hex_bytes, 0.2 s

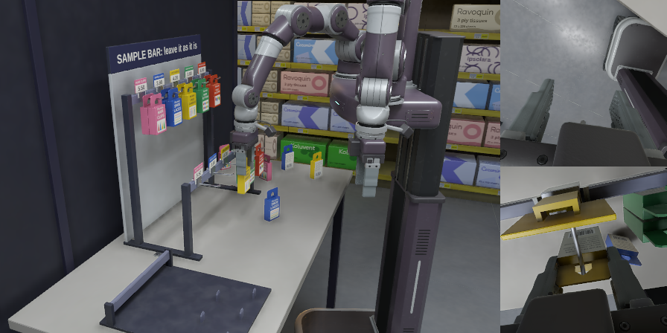R -11 487 1306, 0 100 0, 37 0 93, 52. L 278 411 989, 0 100 0, 1 0 100, 66. Base. Camera 1480, 0 35 94, 100 -1 0

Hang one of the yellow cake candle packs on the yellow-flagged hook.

8EB8028258008008007878008008008008008004CB800800800
